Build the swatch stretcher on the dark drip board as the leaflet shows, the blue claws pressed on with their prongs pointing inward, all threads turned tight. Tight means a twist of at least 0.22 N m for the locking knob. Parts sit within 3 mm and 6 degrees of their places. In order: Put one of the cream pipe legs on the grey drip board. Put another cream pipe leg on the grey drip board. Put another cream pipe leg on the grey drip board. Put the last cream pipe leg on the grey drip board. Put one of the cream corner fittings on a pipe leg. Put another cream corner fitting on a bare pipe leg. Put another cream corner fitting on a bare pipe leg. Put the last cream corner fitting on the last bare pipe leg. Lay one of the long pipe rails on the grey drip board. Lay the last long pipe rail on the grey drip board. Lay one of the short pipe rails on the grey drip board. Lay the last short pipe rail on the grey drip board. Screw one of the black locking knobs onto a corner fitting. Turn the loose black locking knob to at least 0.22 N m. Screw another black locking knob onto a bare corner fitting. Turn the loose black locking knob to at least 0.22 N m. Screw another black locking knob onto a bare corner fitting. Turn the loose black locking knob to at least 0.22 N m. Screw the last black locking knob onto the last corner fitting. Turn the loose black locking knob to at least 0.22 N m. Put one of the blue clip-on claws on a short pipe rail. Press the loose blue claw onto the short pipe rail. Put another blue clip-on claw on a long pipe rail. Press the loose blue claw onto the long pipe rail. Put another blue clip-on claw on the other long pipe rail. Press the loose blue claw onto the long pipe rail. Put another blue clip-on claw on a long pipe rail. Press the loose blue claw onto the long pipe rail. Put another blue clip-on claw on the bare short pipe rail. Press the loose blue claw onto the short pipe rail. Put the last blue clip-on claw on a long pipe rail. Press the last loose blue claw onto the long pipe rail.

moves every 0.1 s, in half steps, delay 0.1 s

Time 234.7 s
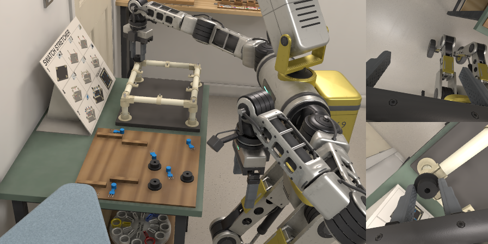C532 R463703687500600500595500469036e526657654 L543678463500600500488500599110e586651412

R500500500500380500500
R500500500501380498500
R500500500501378498500
R500500500500378500500
R500500500498380499500
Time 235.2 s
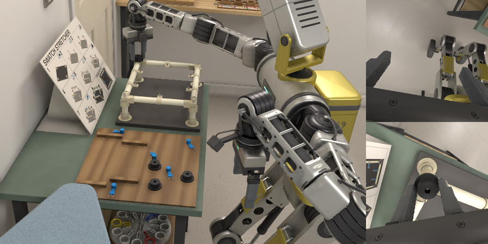C532 R463703687500600501570499572036e526657654 L543678463500600500488500599110e586651412

R500500500498380499500
R498500499500378500500
R500500500500378500500
R502500501500380500500
R500500500500380500500
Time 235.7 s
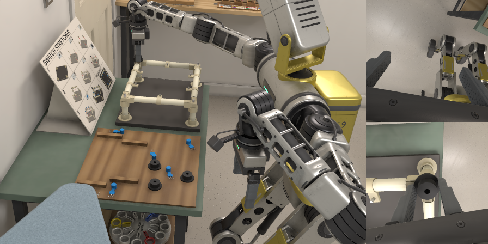C532 R463703687500600500467500594036e526656654 L543678463500600500488500599110e586651412

R500500500500380500500
R500500500498378499500
R500500500498378499500
R500500500500380500500
R500500500500380500500
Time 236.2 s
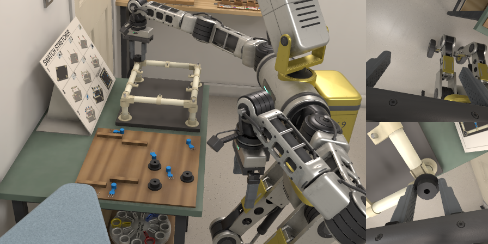C532 R463703687500600501400500501036e526656654 L543678463500600500488500599110e586651412

R500500500500378500500
R498500499500386500500
R500500500500428500500
R500500500498482499464
R500500500500546500500
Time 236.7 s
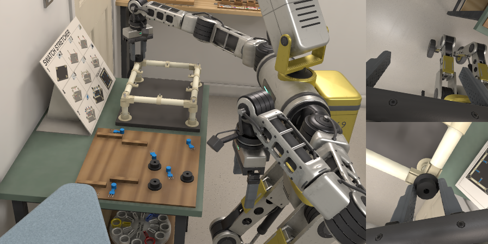C532 R463703687500600500419500441029e526655654 L543678463500600500488500599110e586651412

R500500500500594500500
R500500500500616500500
R500500500500622500500
R500500500500622500500
R500500500500620500500
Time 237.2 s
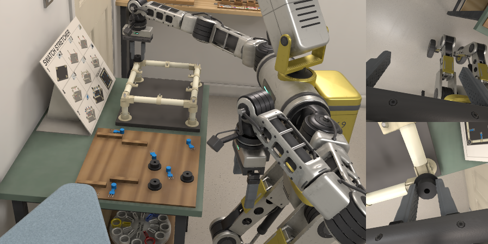C532 R463703687500600500407500536029e526656654 L543678463500600500488500599110e586651412

R500500500500620500500
R500500500500622500500
R500500500500622500500
R501500498500622500500
R501500498500620500500
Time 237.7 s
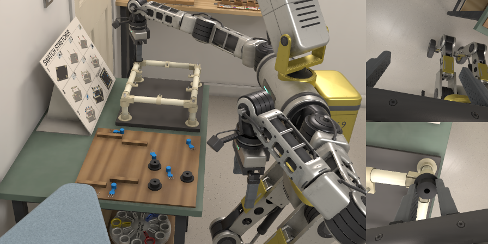C532 R463703687500600500491500600029e526656654 L543678463500600500488500599110e586651412

R500500500500620500500
R500500500500622500500
R500500500500622500500
R500500500500620500500
R500500500500620500500
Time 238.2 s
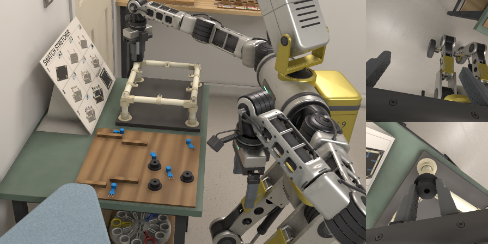C532 R463703687501600500585499552029e526656653 L543678463500600500488500599110e586651412

R500500500502622501500
R500500500502622501500
R500500500500622500500
R500500500500622500500
R501500498500620500500
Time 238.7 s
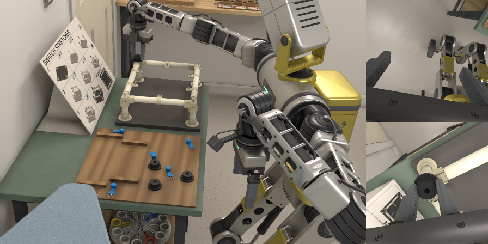C532 R463703687500600500584500446029e526657653 L543678463500600500488500599110e586651412

R500500500500620500500
R500500500500622500500
R500500500500614500500
R500500500500572500500
hold
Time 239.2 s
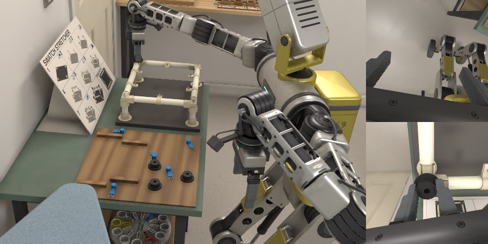C532 R463703687500600500502500400029e525657653 L543678463500600500488500599110e586651412

R500500500500504500500
hold
R500500500500492500510
R500500500500450500507
R500500500500406500500
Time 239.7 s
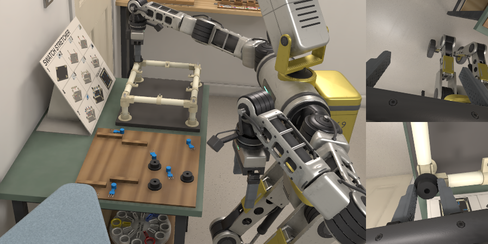C532 R463703687500600500517500401036e526657653 L543678463500600500488500599110e586651412

R500500500500384500500
R500500500500380500500
R500500500500380500500
R500500500500380500500
R500500500500378500500
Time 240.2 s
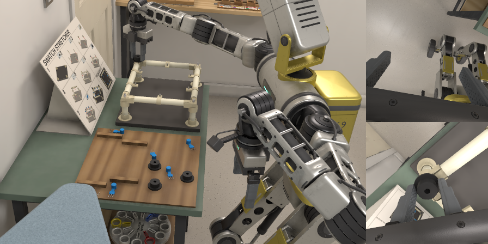C532 R463703687500600500595500469036e526657653 L543678463500600500488500599110e586651412

R500500500500378500500
R500500500500378500500
R500500500500380500500
R500500500500380500500
R500500500500380500500
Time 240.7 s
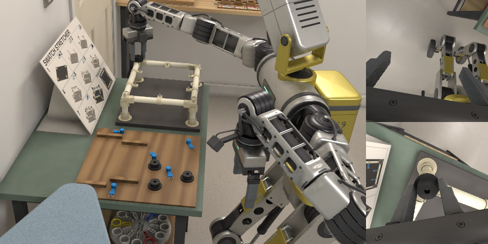C532 R463703687500600500570499572036e526657654 L543678463500600500488500599110e586651412

R500500500500378500500
R500498500500378500500
R500500500500380500500
R500500500500380500500
R500500500498380499500
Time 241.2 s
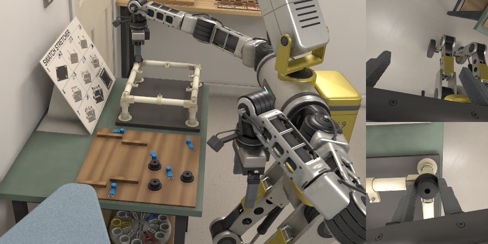C532 R463703687500600501456500590036e527656654 L543678463500600500488500599110e586651412

R500500500498378499500
R500500500500378500500
R500500500500380500500
R500500500500380500500
R500500500500378500500
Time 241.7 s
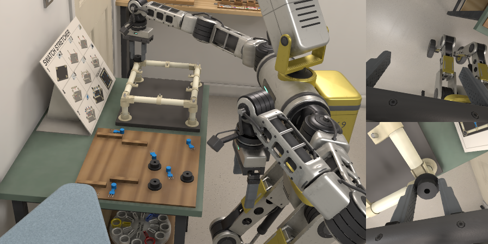C532 R463703687500600500400500501036e526656654 L543678463500600500488500599110e586651412

R500500500500378500500
R500500500500388500500
R500500500500428500500
R500500500500480500464
R500500500500542500500
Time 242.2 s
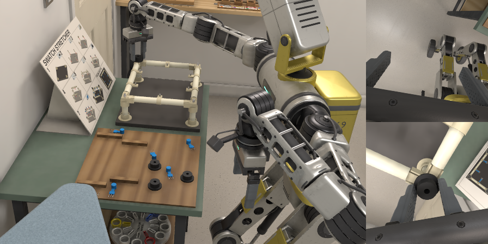C532 R463703687500600500419500441029e527656654 L543678463500600500488500599110e586651412

R500500500500588500500
R500500500500610500500
R500500500500614500500
R500500500500612500500
R500500500500612500500
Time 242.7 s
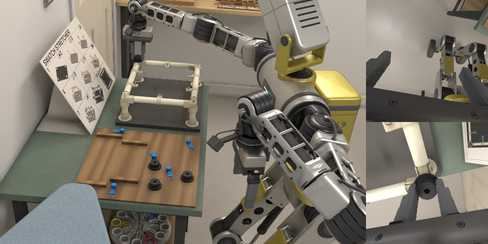C532 R463703687500600500404500529029e527656654 L543678463500600500488500599110e586651412

R500500500500614500500
R500500500500614500500
R500500500500612500500
R500500500500612500500
R501500498500612500500
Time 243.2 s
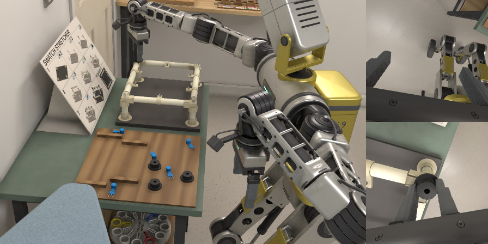C532 R463703687500600501477499597029e526656654 L543678463500600500488500599110e586651412

R501500498500612500500
R502500501500614500500
R502500501500614500500
R500500500500612500500
R500500500500612500500
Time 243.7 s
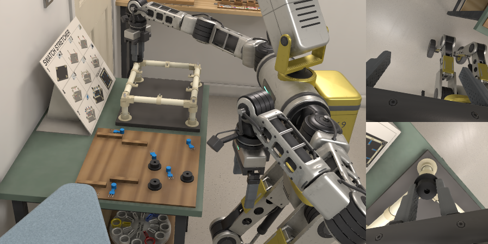C532 R463703687500600501572499570029e526657654 L543678463500600500488500599110e586651412

R500500500500614500500
R500500500500614500500
R500500500500612500500
R501500498500610500500
R501500498500600500500
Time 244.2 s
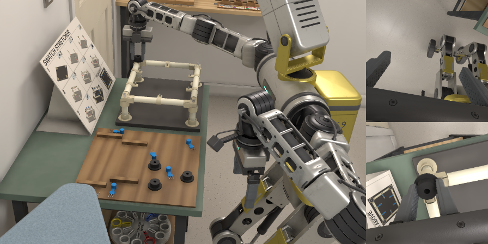C532 R463703687500600500597500474029e526657653 L543678463500600500488500599110e586651412

R500500500500588500500
R500500500500582500500
R500500500500582500500
R500500500500582500500
R500500500500582500500
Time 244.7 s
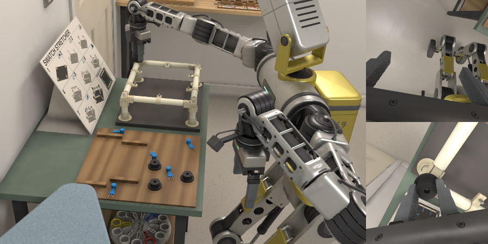C532 R463703687500600500551500414028e526657653 L543678463500600500488500599110e586651412

R500500500500582500500
R500500500500576500500
R500500500500548500500
R500500500500520500500
hold
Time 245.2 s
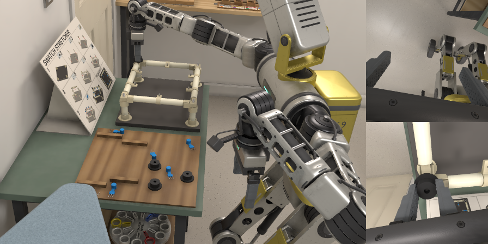C532 R463703687500600500504500400028e526658653 L543678463500600500488500599110e586651412

hold
R500500500500502500515
hold
hold
hold
R500496500
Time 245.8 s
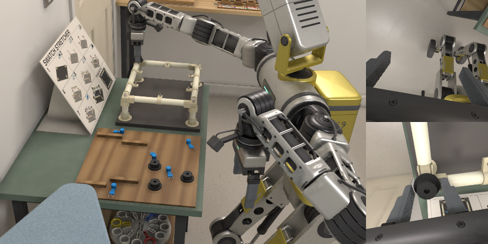C532 R463703687500600500503500400043e526658653 L543678463500600500488500599110e586651412

R498474499
R500450493
R504440467500494500500
R511440441500486500500e538494529
R516462415500472500500e548504537
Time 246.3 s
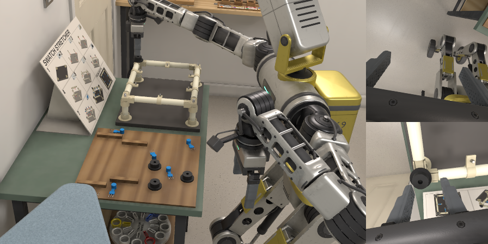C532 R464691680500600500508500400043e529655656 L543678463500600500488500599110e586651412

R521492395500458500500
R523514382498448499500
R524518376498446499500
R525520371498446499500
R524522368498446499500
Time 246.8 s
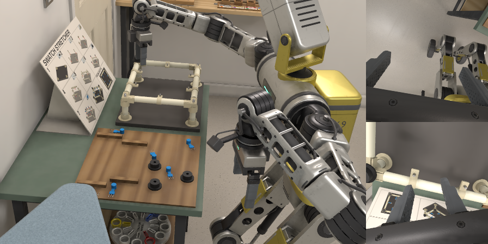C532 R469693650500600501550501413043e538658662 L543678463500600500488500599110e586651412

R524524368498442499500
R523522370498436499500
R523522370498430499500e468506480
R523522370498428499500
R523520370498428499500
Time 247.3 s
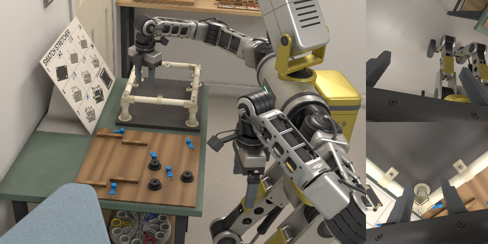C532 R475698615500600501590501456043e531661657 L543678463500600500488500599110e585652412

R525520371498428499500
R523522373498430499500
R523522373498434499500
R523520373498438499500
R522520372500440500500e442504423
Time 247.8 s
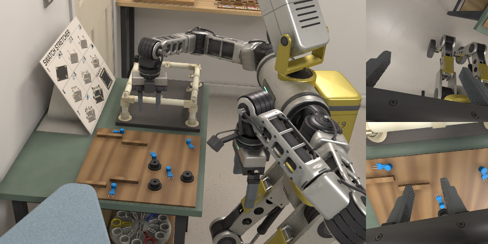C532 R482704578500600500597500524043e516666642 L543678463500600500488500599110e585651412

R522522372500444500500e445492418
R523524373498450499500e451498410
R522534386498460499500e461512412
R517552409499470502500
R510558440499480502500
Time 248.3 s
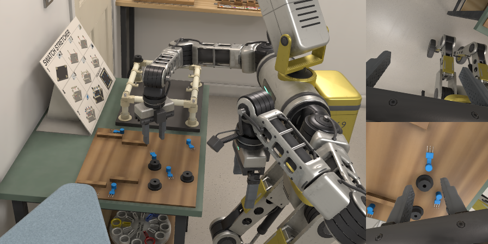C532 R488715549500600501581499559043e504667619 L543678462500600500488500599110e585652412

R504552474
R502534494
R499516502
hold
hold
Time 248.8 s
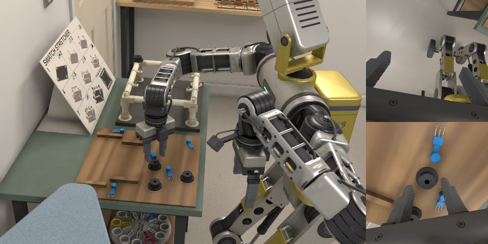C532 R488721547500600500580500560043e504671617 L543678463500600500488500599110e585651412

hold
hold
hold
R502500501
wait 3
R500514500
R498528499
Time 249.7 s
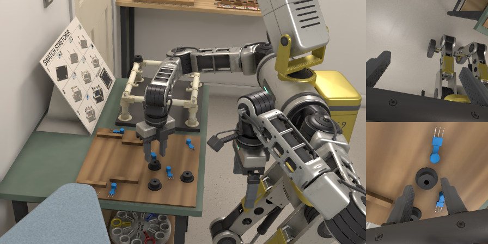C532 R488722547500600500580500560043e504672617 L543678463500600500488500599110e586651412

R500532500
R500526500
R500516500
hold
hold
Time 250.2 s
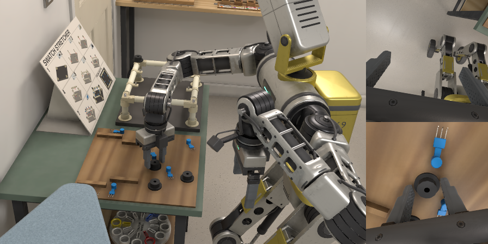C532 R488727547500600500580500560043e505674617 L543678463500600500488500599110e586651412

R500500500498500499460
R500500500498500499460
R500500500500500500468
hold
hold
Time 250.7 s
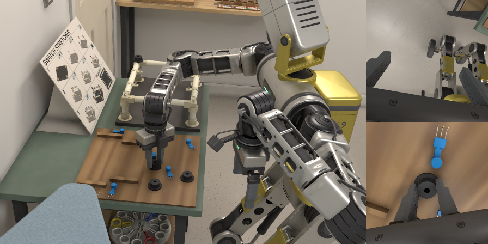C532 R488727547500600500580500560029e505674617 L543678463500600500488500599110e586651412

hold
R500476500
R501448503
R503414514500496500500
R506398532500488500500
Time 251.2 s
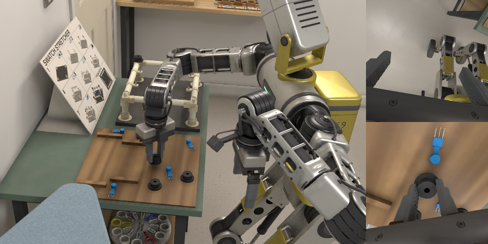C532 R488717548500600500579500561029e504670618 L543678463500600500488500599110e586651412

R515408566500468500500
R524436598501448498500
R531462616501434498500
R531476624501424498500
R533482625500414500500
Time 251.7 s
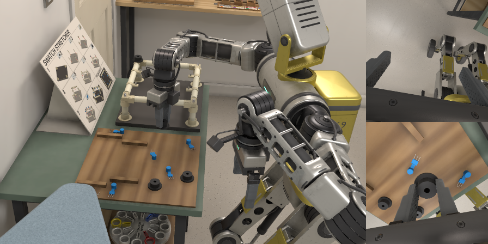C532 R494701573500600500542500591029e514662641 L543678463500600500488500599110e586651412

R532484622500408500500
R530484618501408498500
R527484614501406498500
R527486611500406500500
R528486610500406500500
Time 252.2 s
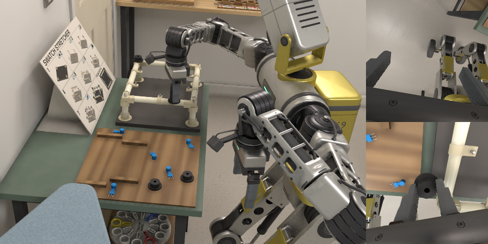C532 R502696604500600500459500591029e541658663 L543678463500600500488500599110e586651412

R527484607500406500500
R527484607500404500500
R527486607502406501500
R525484606502408501500
R525484606501410498500e581488506
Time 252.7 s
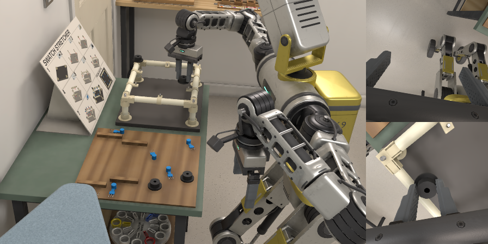C532 R510692633500600500404500529029e569652671 L543678463500600500488500599110e586651412

R528484610501410498500
R527484614500412500500
R530484618502414501500
R530484621502420501500
R530486621501426498500
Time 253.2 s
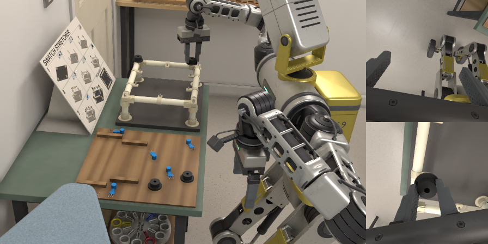C532 R518688667500600500415500448029e587650670 L543678463500600500488500599110e586651412

R526506609501438498500
R522530589502454501500
R514542556502474501500
R505542522
R499530502
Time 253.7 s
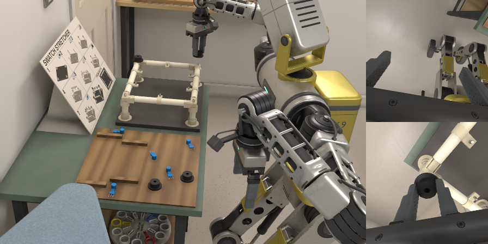C532 R522696683500600500432500426029e592649669 L543678463500600500488500599110e586651412

hold
hold
hold
hold
R501508498500490500500
R502518497500482500500
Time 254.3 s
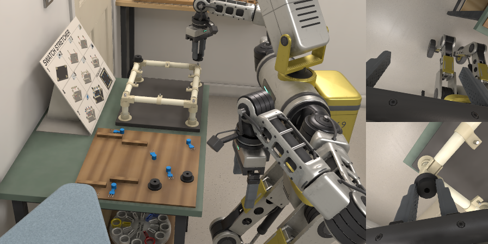C532 R522697683500600500435500424029e593649669 L543678463500600500488500599110e586651412

R501520498500480500500
R500516500500480500500
R500514500
R501512498500496500500
R500508500
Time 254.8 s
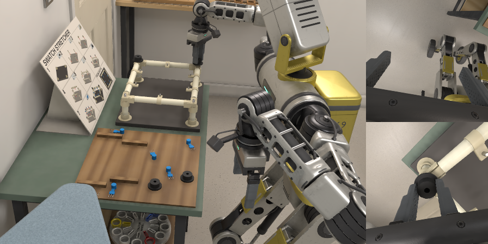C532 R523701683500600500445500417029e593649668 L543678463500600500488500599110e586651412

R500504500500508500500
R500502500500550500500
R500502500500594500500
R500502500500618500500e500498500
R500502500500622500500
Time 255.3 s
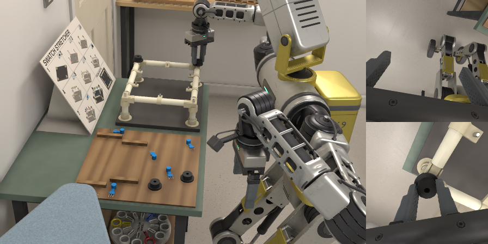C532 R523701683500600501408501460029e593648668 L543678463500600500488500599110e586651412

R500502500500622500500
R500502500500622500500e500500500
R500502500500622500500
R500502500500622500500
R500502500500622500500
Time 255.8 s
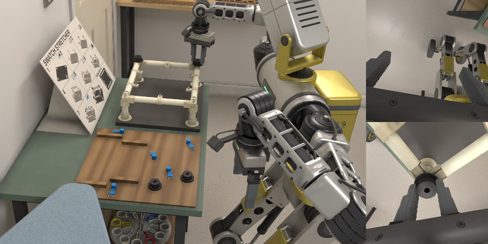C532 R523702683501600500424500565029e593647668 L543678463500600500488500599110e586651412

R500502500500622500500e503500499
R500502500500622500500
R500502500500622500500
R500502500500622500500e500498500
R500502500502622501500
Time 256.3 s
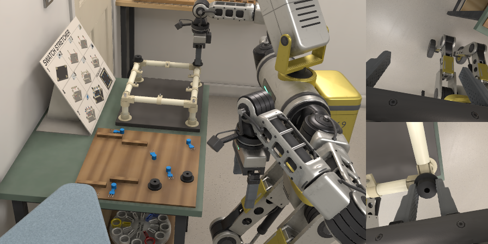C532 R523702683501600500525500597029e593646668 L543678463500600500488500599110e586651412

R500502500502622501500
R500502500500622500500
R500502500499622502500e500500500
R500502500500622500500
R500502500500622500500
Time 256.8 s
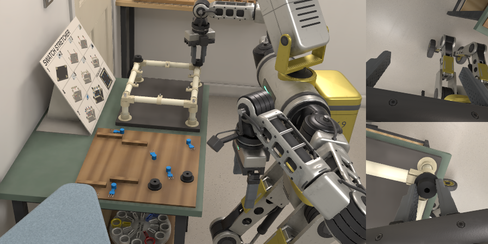C532 R523702683500600500600500508029e593644668 L543678463500600500488500599110e586651412

R500502500500622500500
R500500500500622500500e498494499
R500500500500622500500
R500500500500622500500e500500500
R500500500500614500500
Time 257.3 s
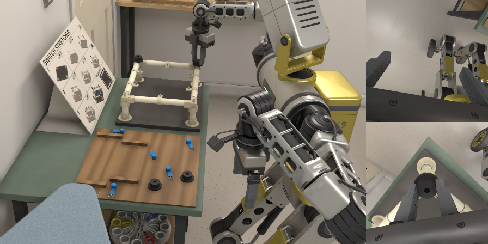C532 R523702683500600500560500420029e593643668 L543678463500600500488500599110e586651412

R500500500500574500500
hold
hold
R500500500500500500500
hold
R500500500500492500510
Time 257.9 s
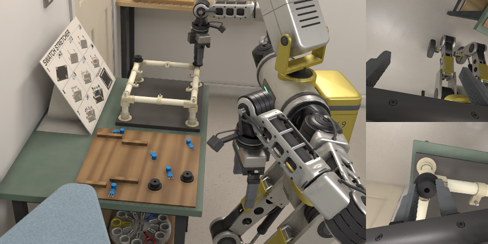C532 R523702683500600500532500405029e593642668 L543678463500600500488500599110e586651412

R500500500500450500507
R500502500500406500500e499508502
R500502500500384500500
R500500500500380500500
R500500500500380500500e499510502
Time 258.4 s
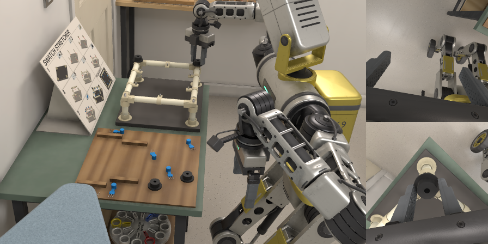C532 R523702683500600500594500466036e593643668 L543678463500600500488500599110e586651412

R500500500500380500500
R498500499500378500500
R500500500500378500500
R500500500500378500500e499510502
R500500500500380500500
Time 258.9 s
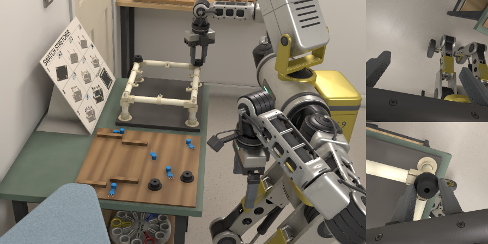C532 R523702683500600500579500561036e593645668 L543678463500600500488500599110e586651412

R500500500500380500500
R500502500500380500500e502508501
R500500500500378500500
R500500500500378500500
R500500500500380500500
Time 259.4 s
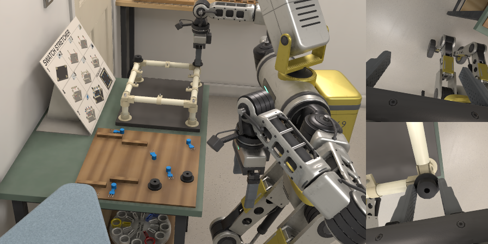C532 R523702683500600500480500598036e593646668 L543678463500600500488500599110e586651412

R500500500500380500500e500506500
R500500500500378500500
R500500500500378500500
R500500500500380500500e499508502
R500500500500380500500
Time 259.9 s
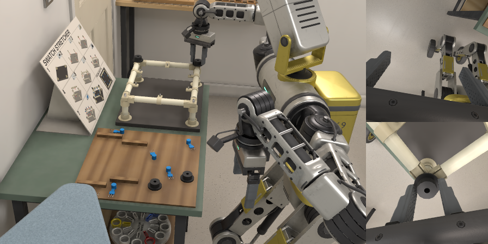C532 R523702683500600500401500515036e593647668 L543678463500600500488500599110e585651412

R500500500500378500500
R500500500501378498500e497502501
R500500500501380498500
R500500500498388499500
R500500500498428499500e502508501
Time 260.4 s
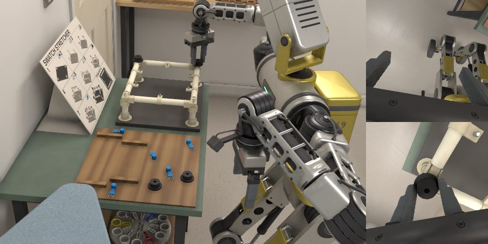C532 R523702683500600500432500426036e593648668 L543678463500600500488500599110e585652412

R500500500500482500464
R500502500500546500500
R500502500500594500500
R500502500500616500500
R500502500500622500500e500502500
